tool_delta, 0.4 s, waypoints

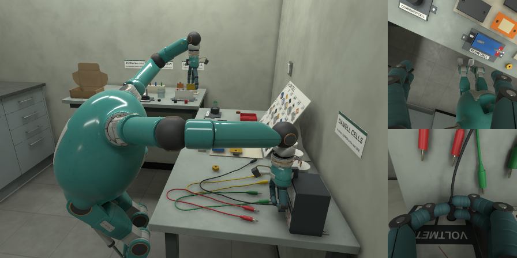R 258 504 646, 6 100 -1, 8 0 100, 3, tips 0 -11 129, 12 8 130, -12 9 131. L 0 293 1433, -1 100 0, 22 0 -98, 126, tips 0 75 145, 12 -74 147, -12 -74 147. Base. Camera 535, 0 37 93, 100 0 0

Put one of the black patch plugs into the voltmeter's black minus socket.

R496502498499499499507t500493500i500510501m500509500 L501500500 B500500500
